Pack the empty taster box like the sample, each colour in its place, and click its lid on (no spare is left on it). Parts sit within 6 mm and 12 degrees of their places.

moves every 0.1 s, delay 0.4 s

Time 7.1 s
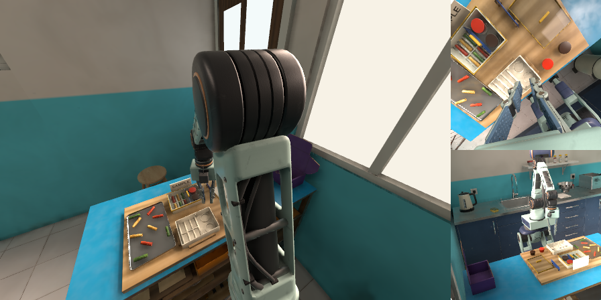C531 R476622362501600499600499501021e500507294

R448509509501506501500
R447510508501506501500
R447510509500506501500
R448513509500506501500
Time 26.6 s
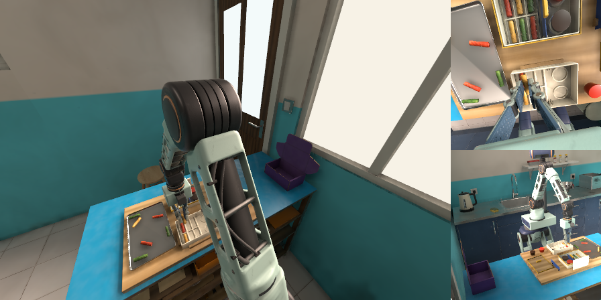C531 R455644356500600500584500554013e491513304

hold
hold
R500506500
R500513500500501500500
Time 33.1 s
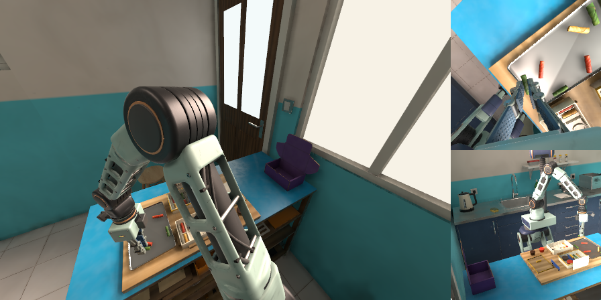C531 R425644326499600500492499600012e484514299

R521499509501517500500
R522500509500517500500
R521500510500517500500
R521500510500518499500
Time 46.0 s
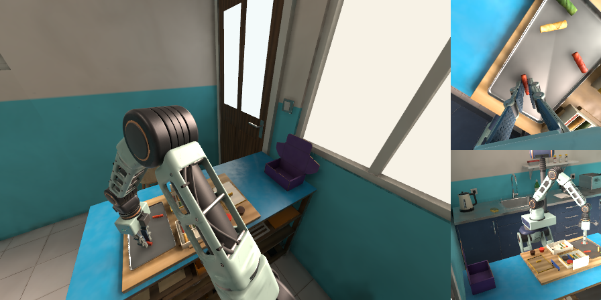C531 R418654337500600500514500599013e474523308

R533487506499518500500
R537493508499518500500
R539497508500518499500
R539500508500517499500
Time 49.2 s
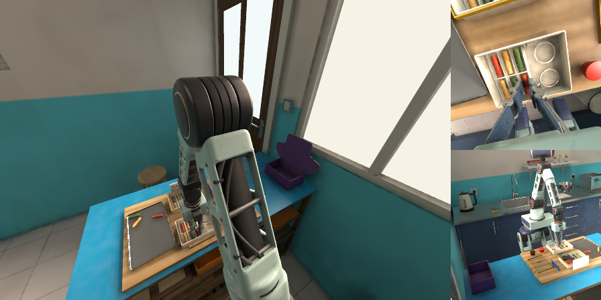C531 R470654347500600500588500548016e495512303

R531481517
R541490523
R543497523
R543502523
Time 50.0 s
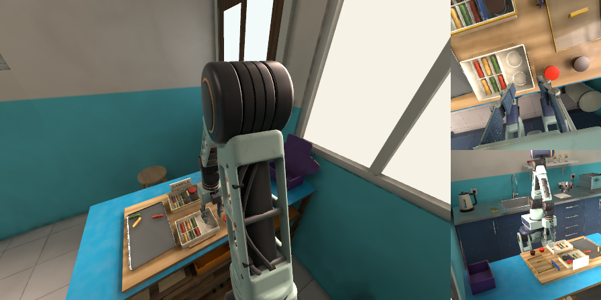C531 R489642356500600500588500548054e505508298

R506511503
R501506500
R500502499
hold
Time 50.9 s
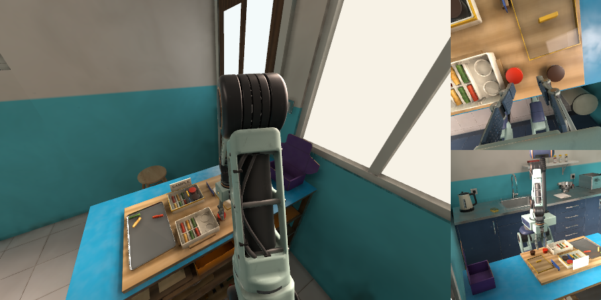C531 R504649364500600500588500548054e508512308

R496499501500517500500
R495500501500518500500
R495500501500518500500
R495499501500518500500
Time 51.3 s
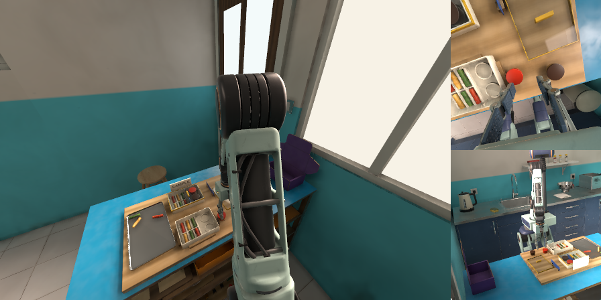C531 R504648364500600500592500540054e508512307

R496499501500518500500
R496500501500518500500
R495500501500518500500
R495500502500518500500
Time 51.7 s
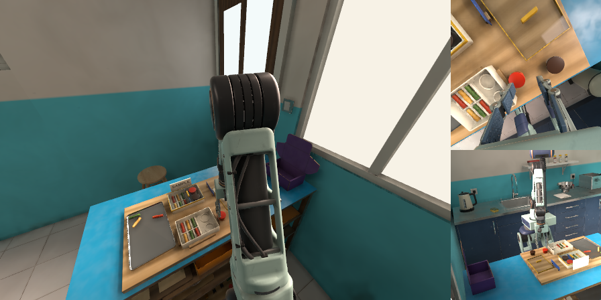C531 R501648365500600500599500510054e505512307

R495500502500517500500
R496501501500518500500
R495501501500518500500
R496501501500517500500
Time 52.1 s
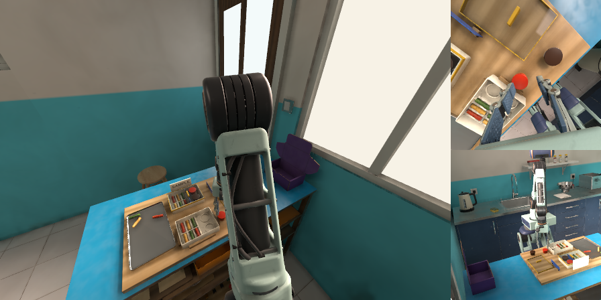C531 R499648365500600500598500482054e502512307

R496502501500515500500
R497502501500513500500
R498501500500509500500
R499501500500505500500
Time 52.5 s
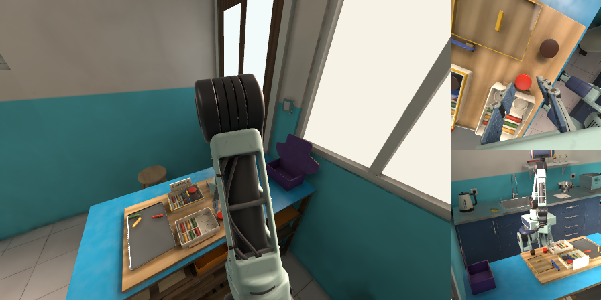C531 R497648366500600500590500457054e500513308

R500501500500502500500
hold
hold
R500503500
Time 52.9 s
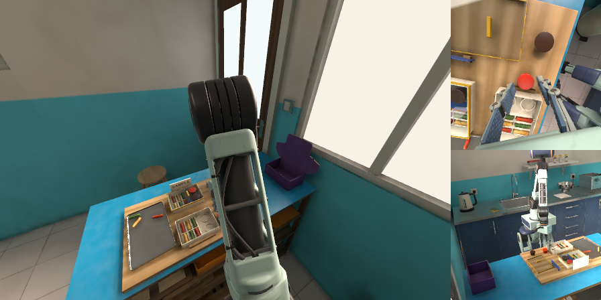C531 R496649366500600500581500442054e498513308

R500507501
R500507501
R500505500
R500503500
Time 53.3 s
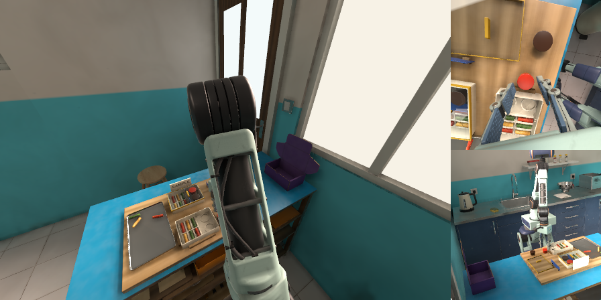C531 R496649366500600500581500441054e498514308

hold
hold
R500500500500500500487
hold
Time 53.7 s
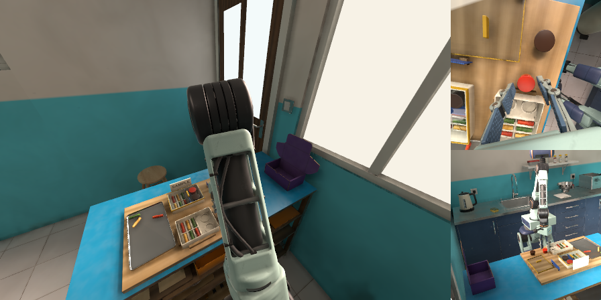C531 R496652366500600500581500441054e497515310

hold
hold
R500497500
R500486500
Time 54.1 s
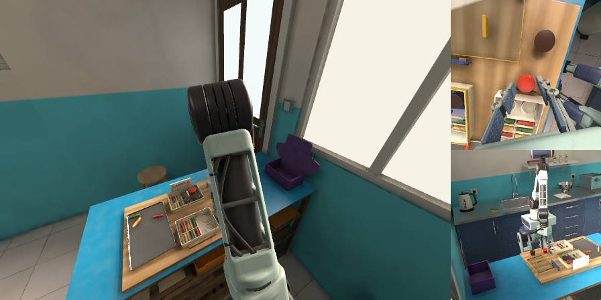C531 R496652367500600500581500441046e497515310

R500475500500499500500
R499476499500492500500
R497483500500485500500
R494488500500483500500
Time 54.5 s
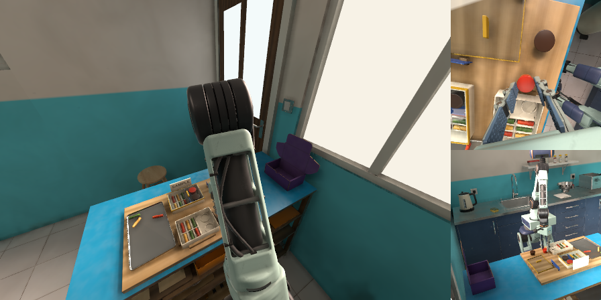C531 R496651366500600500581500441041e498515310

R491489500500481500500
R488492499500481500500
R486495500500482500500
R485497500500482500500
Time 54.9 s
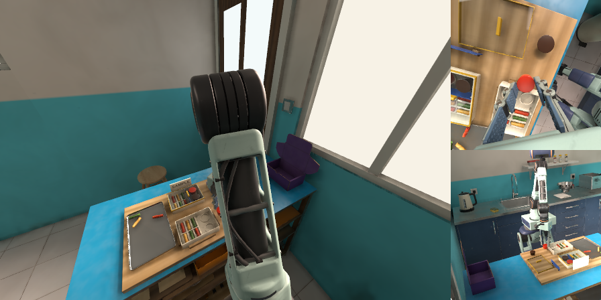C531 R495642366500600500589500454041e500511304

R485498500500481500500
R485499499500481500500
R485500499500482500500
R485501499500482500500
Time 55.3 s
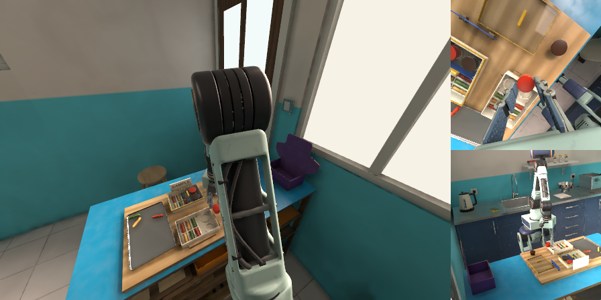C531 R490638366500600500598500480041e501510302

R486502500500482500500
R485503500500481500500
R486504500500482501500
R489506499500484501500
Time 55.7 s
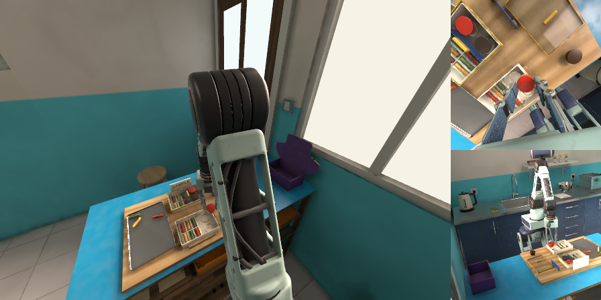C531 R483638366500600500600500509041e500510302

R492507499500487500500
R496506500500491500500
R499504500500494500500
hold
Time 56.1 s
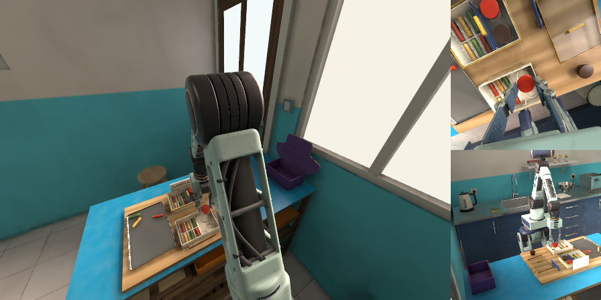C531 R476640366500600500592500539041e498512304

R500500500
hold
hold
R501507500
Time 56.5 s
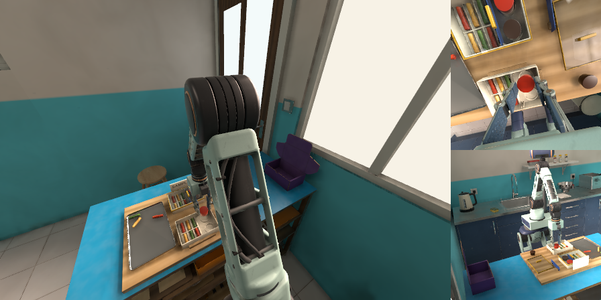C531 R475642366500600500588500548041e498512305

R501514500e493505507
R501518499
R500517499
R500513500
R500508500
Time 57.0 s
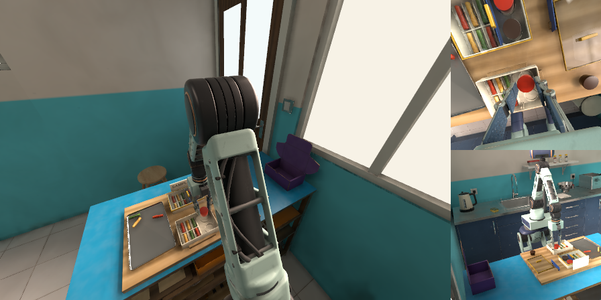C531 R476644366500600500588500548041e497513306

R499503500
R499501500500501500504
hold
R500499500
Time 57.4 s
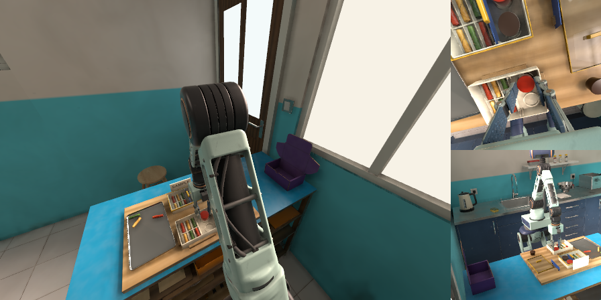C531 R476651366500600500588500548041e495515310

R500492500
R503484500500499500513
R516480503
R531481507
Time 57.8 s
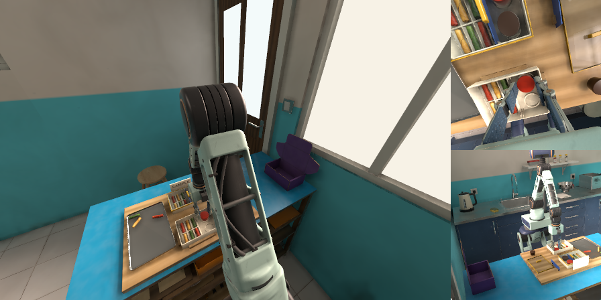C531 R476651366500600500588500547041e494516310

R541487509
R546494510
R548499510
R548501510
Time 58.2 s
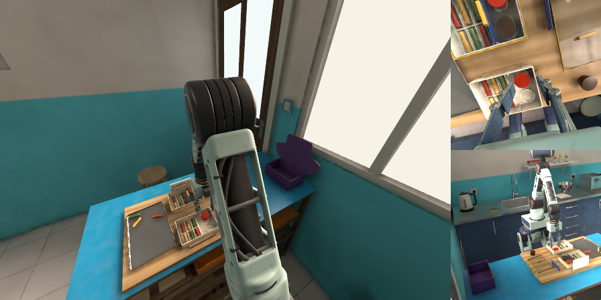C531 R482643367500600500588499548054e499512306

R546503510500500500500
R545505510
R537510508
R527514505
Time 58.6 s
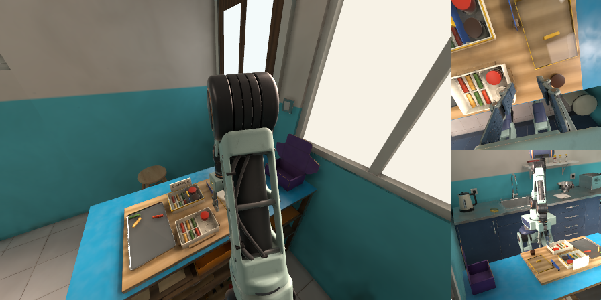C531 R500642371500600500588500548054e505512307

R515514503
R506510502
R501506500
hold
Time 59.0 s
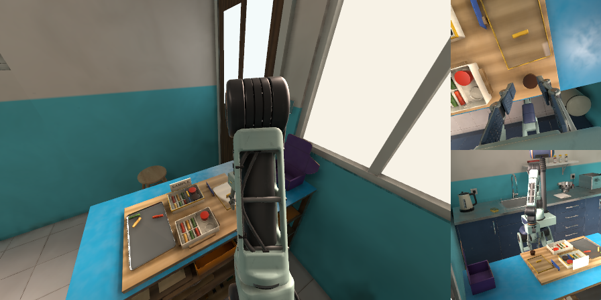C531 R518645374500600500588501548054e511513311

R500500500
hold
hold
R498502497
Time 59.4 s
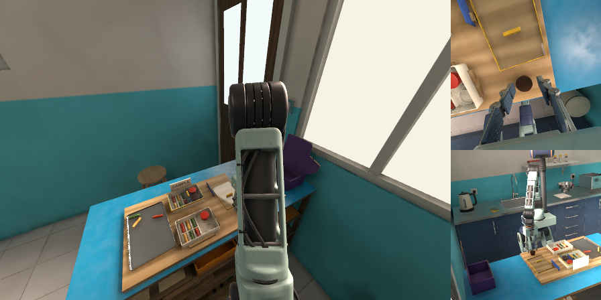C531 R521649375500600500588500548054e513515315

R497504495
R498505496
R499505499
R500505500
R500504500
R500502500
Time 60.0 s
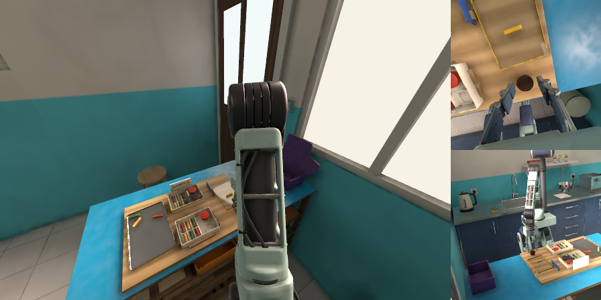C531 R521650374500600500588500548054e512515315

hold
R500500500500501500487
hold
R500500500500500500500
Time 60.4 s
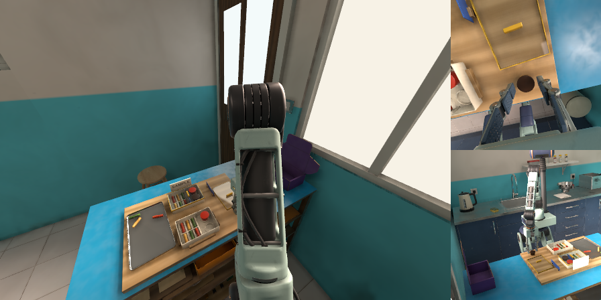C531 R520652373500600500588500548054e512516316

hold
R500498500
R500486500
R498474499
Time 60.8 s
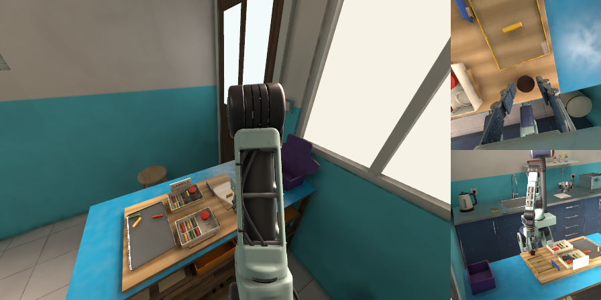C531 R520652373500600500588500547042e512516316

R485469492
R471472484
R460482477
R455493474
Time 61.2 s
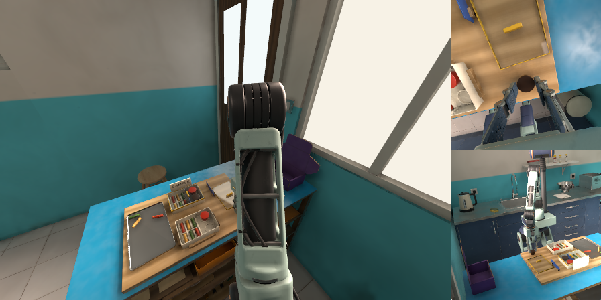C531 R520650373500600500588500547042e512515314

R453499475
R454501475
R459504477
R467506481
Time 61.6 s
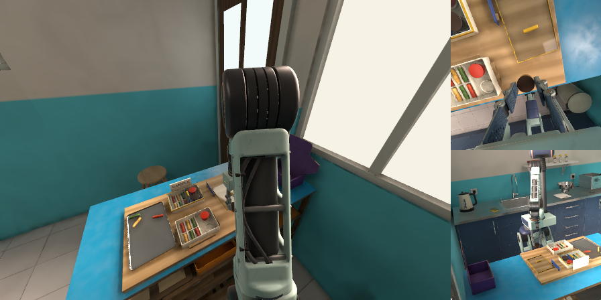C531 R506638366500600500588500547042e508508300

R477509487
R489508494
R496505498
hold
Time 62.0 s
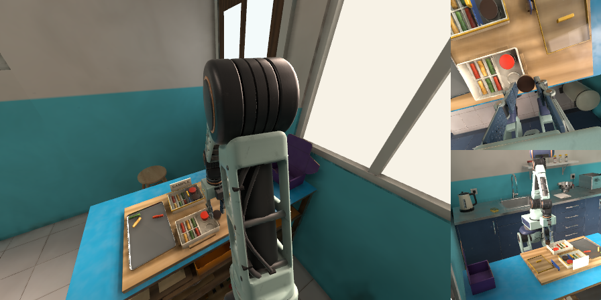C531 R487639356501600500588499547042e504507295

R500500500
hold
R500501500
R500507500
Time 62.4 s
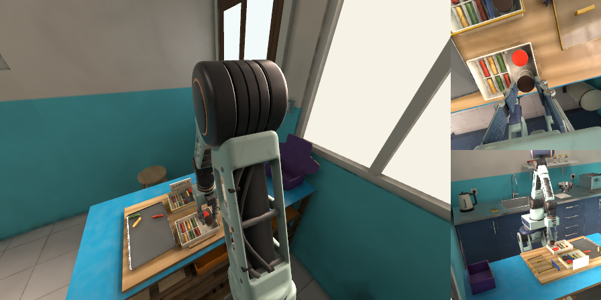C531 R483642353500600500588500547042e503508296

R500514500500499500500
R500518500
R500518500
R500513500
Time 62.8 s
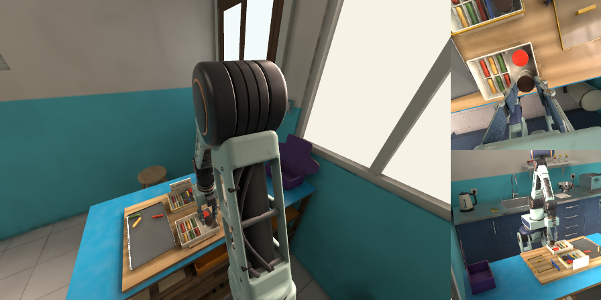C531 R482643353500600500588500547042e502508298

R500507500
R500503500
R500501500500500500503
hold
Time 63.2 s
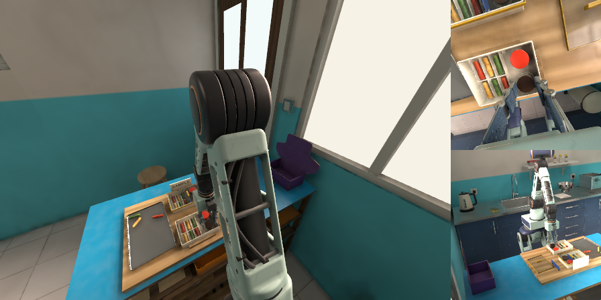C531 R482650353500600500588500548042e500511303

R500499500
R500492500
R500484503500500500475
R499480517
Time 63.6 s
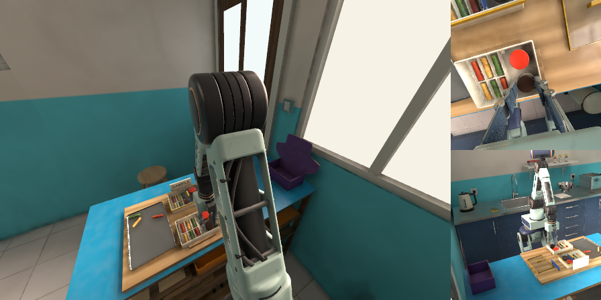C531 R482651353500600500588500548045e500511303

R498482533
R497489543
R497496548
R497499550
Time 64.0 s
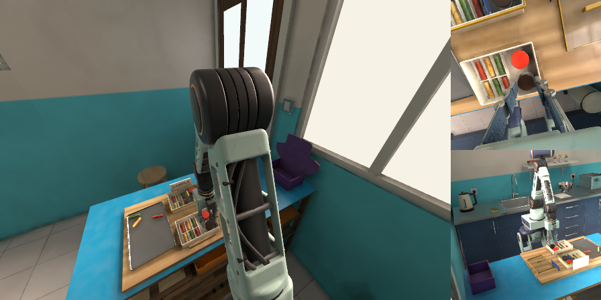C531 R482646355500600500588500548038e501510301

R497500551
R497500551
R497501550
R497502550
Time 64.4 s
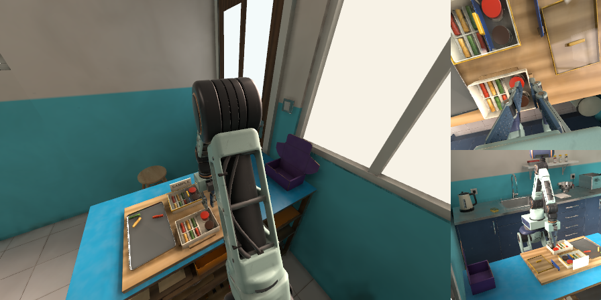C531 R481642374500600499588500548020e499513309

R497504547
R498508541
R498512532501501501500
R498512519
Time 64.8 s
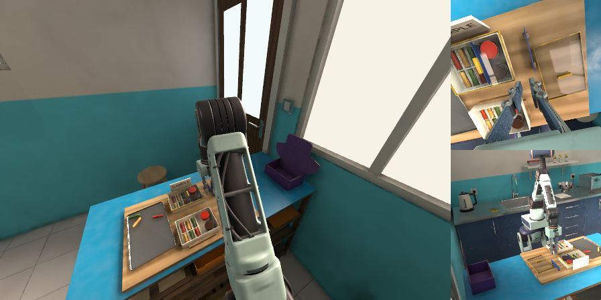C531 R480642399500600499588500548020e496526327

R499510509
R500505502
hold
hold
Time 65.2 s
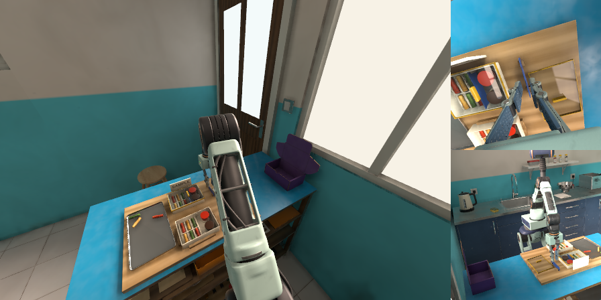C531 R480647413500600499588501547020e496537337

hold
R499502497500499500500
R498505495
R498507496
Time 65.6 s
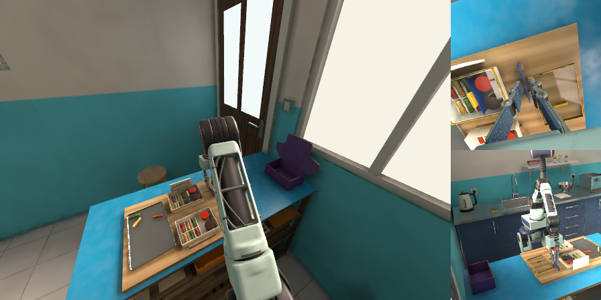C531 R480648413500600500588500547020e496538337

R499509499
R500510500
R500508500
hold
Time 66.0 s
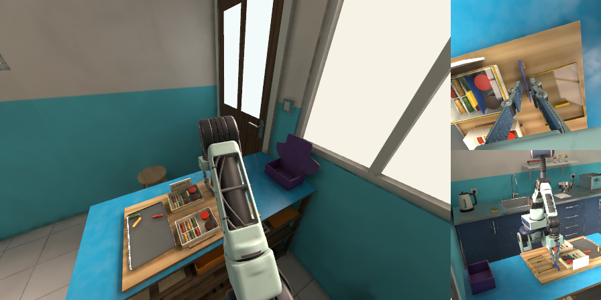C531 R479650412500600500588500548020e495538337

hold
R500500500500500500480
hold
hold
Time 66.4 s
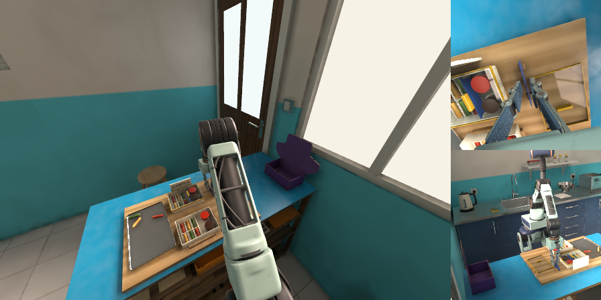C531 R479653412500600500588500548020e495539338

hold
R501499500
R501492500
R500484498
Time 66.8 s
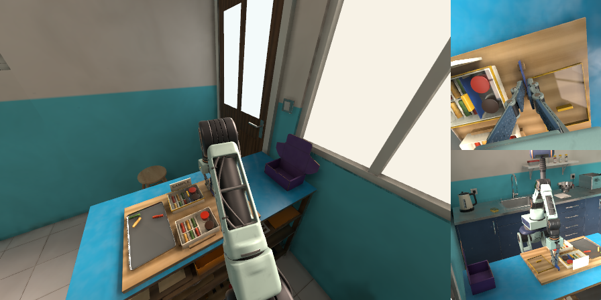C531 R479653412500600500588500548003e495539338

R498475489
R497471478
R496477465500500499500
R495488456
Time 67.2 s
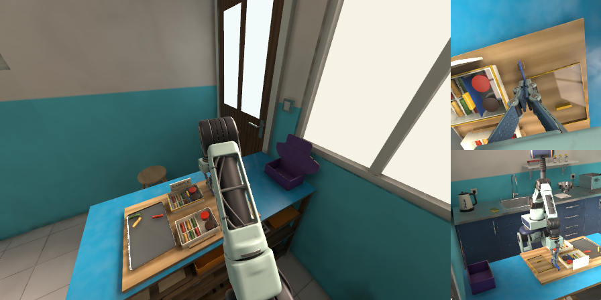C531 R479651412500600500588500548001e495538337

R493495451
R494498451
R494500452
R494500451
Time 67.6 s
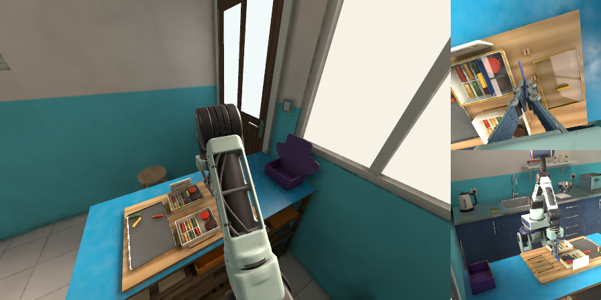C531 R477640398500600501588499548001e496525324

R495500452
R495502454
R495504460
R496506468
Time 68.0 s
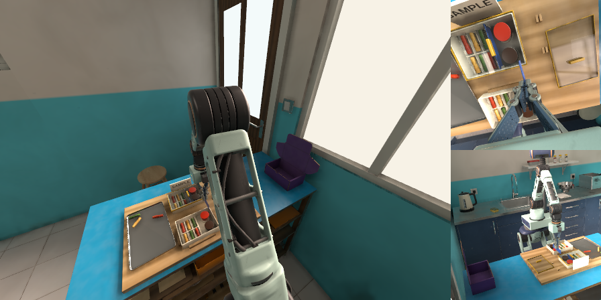C531 R474640376500600501588500548001e497515311

R498507481
R499507491
R499505496
hold
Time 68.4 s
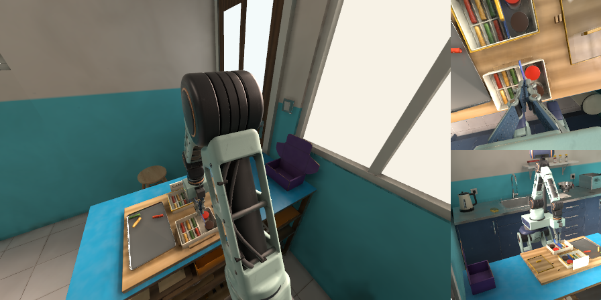C531 R472642358500600500588500548001e498510301

hold
hold
R501500501504500502500
R501501501506500503500
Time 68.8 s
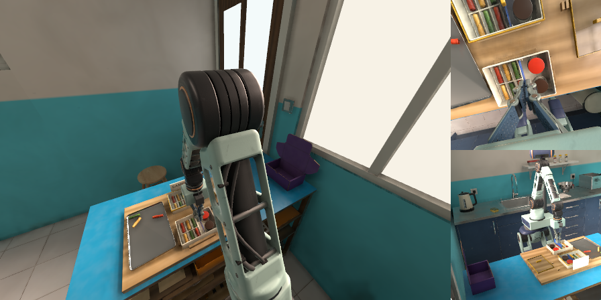C531 R472644355500600500588500548001e497510301

R501502500505500503500
R500504500502500501500
R501504499
R501503498
R501504499498500499500
